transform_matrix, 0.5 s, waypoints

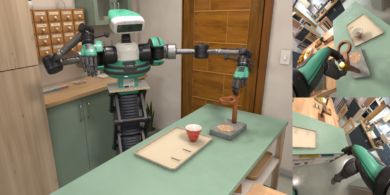R 465 -245 396, 0 0 -100, 100 0 0, 96, tips 15 -12 123, 21 106 124, 4 106 125, -13 107 122, -28 104 102. L 524 524 231, 0 0 -100, -74 68 0, 26, tips 15 -25 125, 24 -66 126, 6 -66 125, -10 -42 56, -22 -41 51. Base. Camera 1775 -295 674, -92 22 -31, 24 97 -3
right matrix: 0.001 1.000 0.002 0.465 1.000 -0.001 -0.002 -0.245 -0.002 0.002 -1.000 0.396; gripper: 0.096; thumb: 0.015 -0.012 0.123; index: 0.021 0.106 0.124; middle: 0.004 0.106 0.125; ring: -0.013 0.107 0.122; little: -0.028 0.104 0.102
left matrix: -0.678 -0.735 0.005 0.524 -0.735 0.678 0.000 0.524 -0.003 -0.003 -1.000 0.231; gripper: 0.026; thumb: 0.015 -0.025 0.125; index: 0.024 -0.066 0.126; middle: 0.006 -0.066 0.125; ring: -0.010 -0.042 0.056; little: -0.022 -0.041 0.051
base: 0.000 0.000 0.000

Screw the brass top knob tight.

right matrix: 0.001 1.000 0.002 0.464 1.000 -0.001 -0.002 -0.245 -0.002 0.002 -1.000 0.396
left matrix: 0.203 -0.979 0.004 0.523 -0.979 -0.203 0.001 0.525 -0.001 -0.004 -1.000 0.230; gripper: 0.035; thumb: 0.015 -0.022 0.125; index: 0.024 -0.072 0.126; middle: 0.006 -0.071 0.125; ring: -0.010 -0.040 0.064; little: -0.021 -0.039 0.057
